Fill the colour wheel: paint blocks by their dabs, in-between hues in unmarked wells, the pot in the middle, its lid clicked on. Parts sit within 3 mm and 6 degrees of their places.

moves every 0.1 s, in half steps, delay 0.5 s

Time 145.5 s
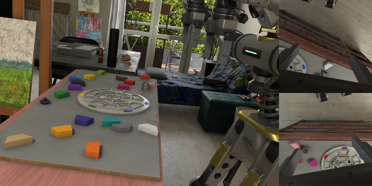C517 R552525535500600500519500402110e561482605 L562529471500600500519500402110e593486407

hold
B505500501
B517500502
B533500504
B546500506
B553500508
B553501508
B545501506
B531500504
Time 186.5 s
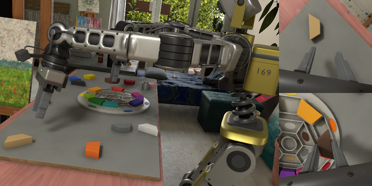C517 R477573529488599500464495593028e539516573 L435573415477595482445503584043e517519410

R500500502
hold
hold
hold
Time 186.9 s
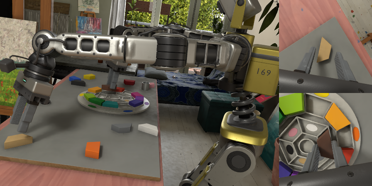C517 R476576520487599498455496589028e538519567 L430576405475594478434500575043e516519412

R500500502
hold
hold
L500500500500498500500
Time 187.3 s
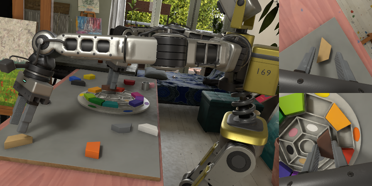C517 R476576520487599499455495589028e538519567 L430576405474594478434500575043e516519412

hold
R500506500 L498510500
R500516500 L500528500
R500524500 L500536500
R500522500 L500532500
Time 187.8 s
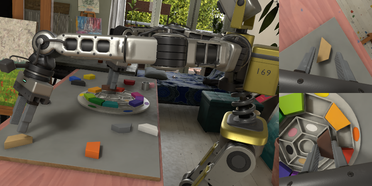C517 R476576520487599499455495589028e538519567 L430576405474594477434500575043e516519412

R502516500 L500522500
R500512500 L500512500
R500508500500500500506 L500506500500500500482
R500504500
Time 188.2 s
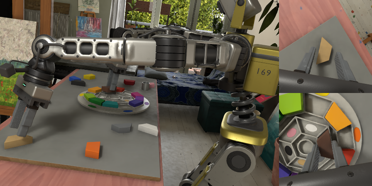C517 R476579520487599498455496589028e538520567 L430581405475594477433500574043e515520412

hold
hold
R500488500 L500486500
R500466500 L500464500
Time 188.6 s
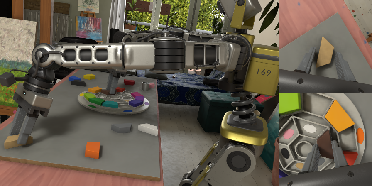C517 R476582520487599499455495589034e538522567 L430584405475594477433500574037e515522412

R503452508500500500515e501470510 L507448511500498500500
R506454519500502498500e504468522 L520442530500494500500
R510468533498506498500 L534454554500488500500
R513486547498510496500 L547478575502482500500
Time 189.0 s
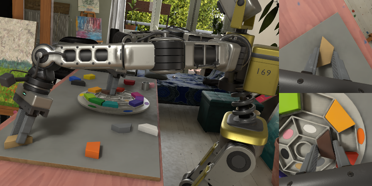C517 R476581520487599499455495589034e538522567 L430583405475594477433500574028e515521412

R516498554500510496500 L555496590502480498500e513490490
R519502558500512496500 L561502596502478498500
R519500560500512496500 L564502599502478498500
R519500560500512496500 L564502601502478498500
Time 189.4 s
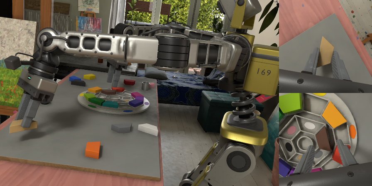C517 R477572524488599498456496590049e539516572 L434573411476594476430500571028e518518410

R519500558500512496500 L562502602502478498500
R517500560500512496500e518494548 L564502601502478498500
R517500560500510496500e519492546 L564502601502478498500
R519500560500510496500e521494544 L564500601502476498500e466488538
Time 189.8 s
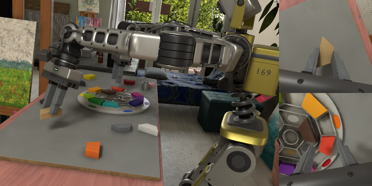C517 R481572536490600499464498593049e541515584 L446572431480594474420499560028e519517408

R519500560502512496500 L562500600500476498500e463486548
R519500560502512496500 L562500600500478498500e460486559
R517500560500512496500 L564502599500478500500
R517500560500512496500 L562500600500478500500
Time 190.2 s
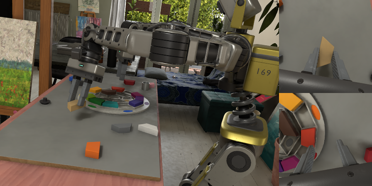C517 R485572549493600499472499596049e545515595 L459572453485595472411499546028e515516413

R519500560500512496500 L562500600500478500500
R519500558500512496500 L562500600498476500500
R517504558502510496500 L561502596498478500500e472492586
R516512554502510496500 L557506590500480500500e478496587
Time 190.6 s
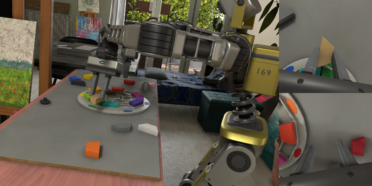C517 R489572562495600499481500598049e550514604 L473572474490595469405500531028e506514425

R513520545500508496500 L547512575500482500500e485502576
R510524533500506498500 L535520556500486500500
R506520521 L522520534500492500500
R503510508502502500500 L510510513
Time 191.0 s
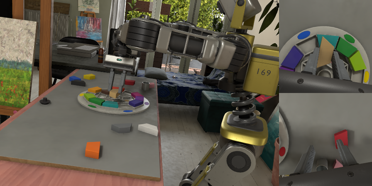C517 R492572574498600500489500599049e555515612 L486572495495594467401500515028e499513443

hold
hold
hold
hold
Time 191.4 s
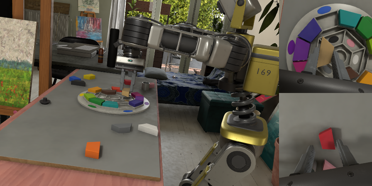C517 R495577582500600500494500600049e558517616 L494576508498594466400500505028e497514455

R500516500 L500512500
R500534500e500510500 L500524502
R500538500e500512500 L500526502
R500528500e500510500 L498520502
R500516500 L500514500
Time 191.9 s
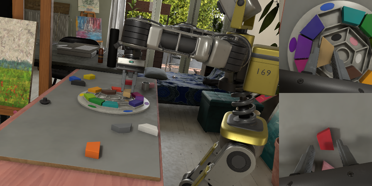C517 R495577582500600501494499600049e558517616 L494576508498594466400500505028e497514455

R500510500500500500482 L500512500500500500506
hold
hold
hold
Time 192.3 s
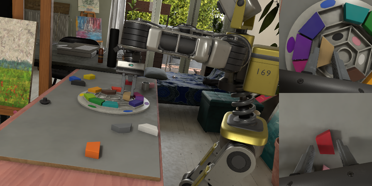C517 R495583582500600501494499600049e558520615 L494580509498594466400500505028e496516456

R500498500 L500496500
R500478500 L500476500
R500454496500502500500 L500456498500500500509
R499440474500510500500 L500452484504500500500
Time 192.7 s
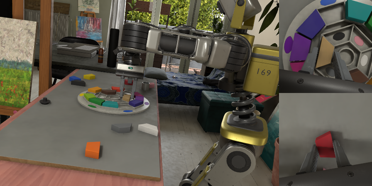C517 R495584582500600501494499600033e558520615 L494582509498594466400500505034e496517456

R500442446500518500500 L500462468510500499500
R500462409500530500500e471472461 L500478450518500498500
R501484385500538500500 L501492437522500497500
R502498375500542500500 L502500429524500499500e537504387
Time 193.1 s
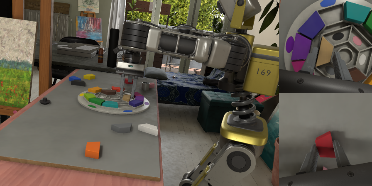C517 R495580582500600500495500600033e558518615 L494577509498594466400500505043e496515456

R500502375500544500500 L502502429524500499500
R500506375498544500500 L502500429524500497500
R500512381498542500500 L502500433522500497500
R501520407500534500500e472508433 L502502447516498498500
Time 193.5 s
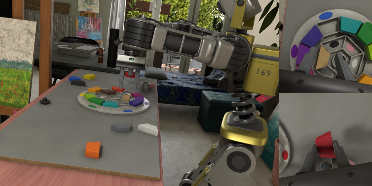C517 R495572565500600500515500599033e552513608 L494572499499597477400500505043e500514439

R501522437500522500500e482502450 L500500466510500499500
R501514472500510500500e493500477 L500500484506500499500
R499504492e497504492
R500500500
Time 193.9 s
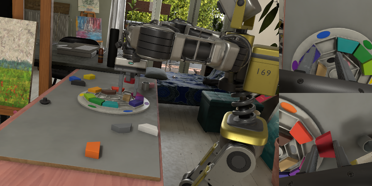C517 R495573538500600500545500589033e544514592 L495572484500600495400500505043e512517417

hold
R500502500
R500512500
R500522500
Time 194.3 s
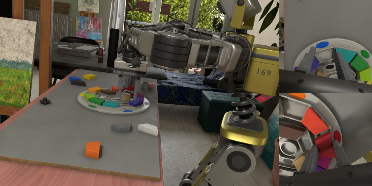C517 R495576530500600501554499584033e541514585 L495572479500600500400500504043e517518410

R500524500
R500518500
R500514500
R500510500498502502506
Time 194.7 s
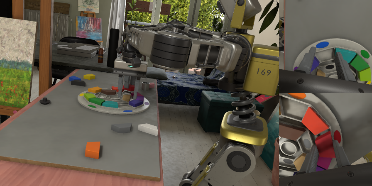C517 R495577530500600500554500584033e541515585 L495572479500600500400500504043e517518410

R500506500
R500502502500500500500
hold
R500496500 L500500502
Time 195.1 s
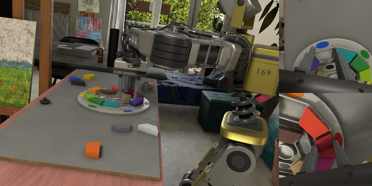C517 R495581530500600500554499584033e541518585 L495572479500600500400500504043e517518410

R500476500 L504500518500504500500
R502456502500500500509 L510500537500510500500
R514452519 L515500559500516500500
R527460541e519468546 L519500574500518500500
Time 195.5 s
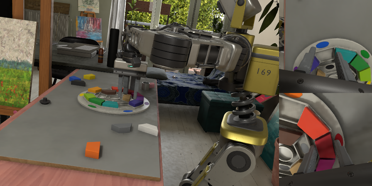C517 R495582530500600500554500584039e541518585 L495572479500600500400500504043e517518410

R544476563 L522500584500520500500
R555492580 L524500588500522500500e455488578
R563500589 L524500588500522500500e459484585
R565500593 L522500588500522500500
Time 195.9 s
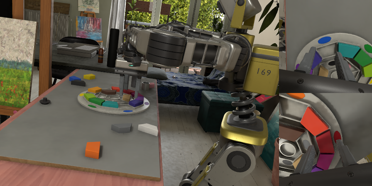C517 R496575531500600500554500584048e542515587 L497572486500600500401500511043e512517416

R567500593 L522500588500522500500
R565500595e578498582 L524498588502522500500
R565502595e585500577 L524500588502522500500
R567500593e590500568 L524500588500522500500
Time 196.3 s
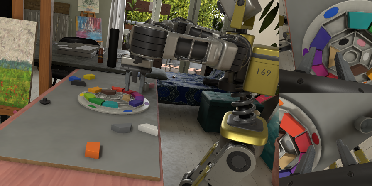C517 R507572547499600500554501584048e551511605 L501572505500600500404500526043e502515433

R567500593 L522500588500522502500
R565500595 L522500588502522502500
R565502595 L524500588502522500500
R565500593 L524500588500522500500
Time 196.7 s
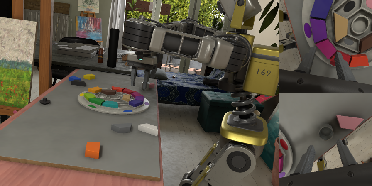C517 R521572568499600500554501584048e567511623 L506572524500600500409500542043e497514452

R565500593 L522500588500522500500e520496590
R565500593e612510515 L522500588502522500500
R563500589 L522500588502522500500
R555500578 L522500586500522500500
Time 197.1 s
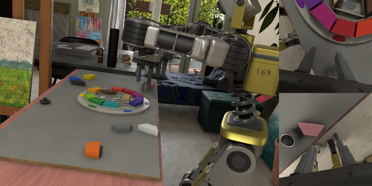C517 R535572588499600500554501584048e590513635 L511572543500600500417500556043e497515472

R543500561 L521508582500520502500
R529500545 L521516576502518502500
R515500522 L515522559502514500500
L509522539502510500500
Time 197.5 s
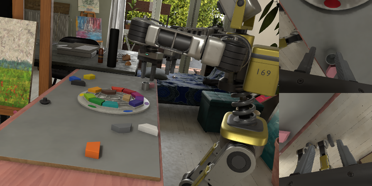C517 R549572607500600500554501584048e614516639 L516572562500600500428500569043e502514491

R500500500 L504516520
hold
L500500500500500500500
hold
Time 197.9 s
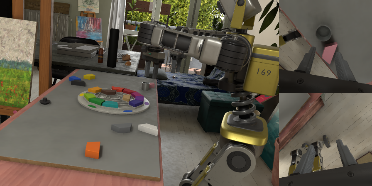C517 R556572617500600500554501584048e625519639 L520575577500600500437501578043e510518506

hold
L500518500
L500534500
L500538500
L500528502
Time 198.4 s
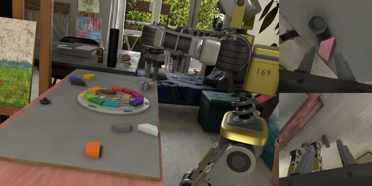C517 R556572617500600500554500584048e625519639 L521577580500600500439500579043e512519508

L500518500
L500508500500500500483
L500502500
hold
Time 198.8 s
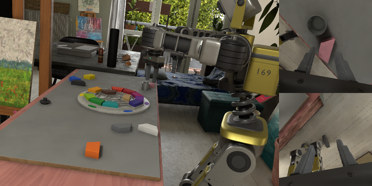C517 R556572617500600500554500584048e625519639 L521582580500600500439500579043e512522509

hold
L500494500
L500464500e500474498
L500434500e500458498
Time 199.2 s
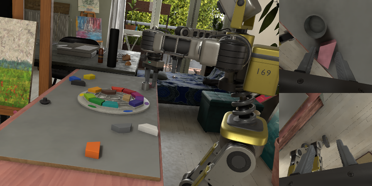C517 R556572617500600500554500584048e625519639 L521585580500600500439500579028e512523509

L500436500
L500458500
L500480500
hold
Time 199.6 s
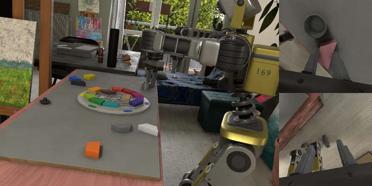C517 R556572617500600500554500584048e625519639 L521582580500600500439500579028e512521509

hold
hold
hold
B500500504
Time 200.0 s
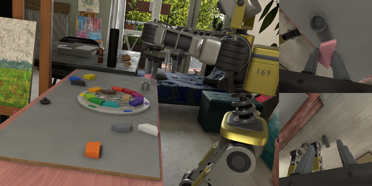C517 R556572617500600500554500584048e625519639 L521572580500600500439500579028e512516508

B500500513
B500500527
R498500498 L498500498 B500500541
B500500554
B500500563
L500500498 B500500570
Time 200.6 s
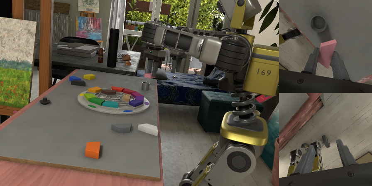C517 R554572617500600500553500585048e623519639 L520572579500600500438500578028e512516507

B500500574
B500500575
B500500572
R500500500 B500500566
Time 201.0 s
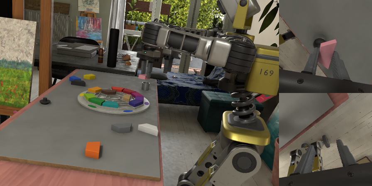C517 R538572608500600500540500592048e603519640 L510572566500600500427500568028e513516493

B500500557
B500500547
B500500534
B500500520
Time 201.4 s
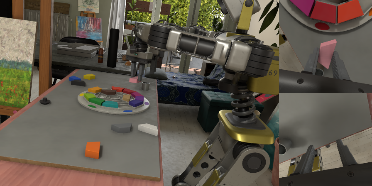C517 R518572591500600500518500598048e574519637 L500572544500600500414500551028e519516474

L500498502
R502500504 L500498504
hold
L500500500
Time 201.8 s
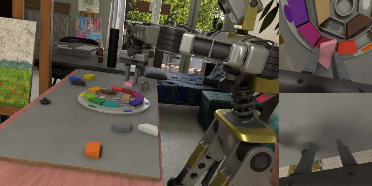C517 R507572578500600500504500600048e556519631 L496572528500600500407500538028e525516462

hold
hold
hold
R482500502500518500500 L495500493500488500500
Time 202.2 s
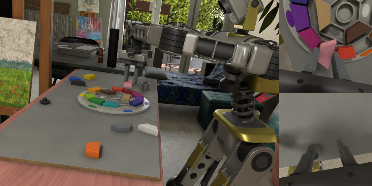C517 R507572578500600500503500600048e555519631 L496572528500600500407500537028e525516462

R460500507500538500500 L488500481500476500500
R441500509500558500500 L479500472500464500500
R427500510500574500500 L474500467500454500500
R417500512500582500500 L472500463500446500500
R413500512500586500500 L471500459500444500500
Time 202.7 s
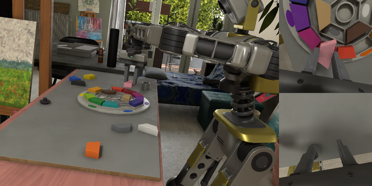C517 R506572578500600500504500600048e554519631 L496572527500600500407500536028e525516461

R413500512500588500500e448486466 L471500459500446500500e499494476
R413500512502588502500 L471500459500446500500e499492478
R411498514502586502500 L471498461500444500500
R413500512500586502500 L471500461500444500500
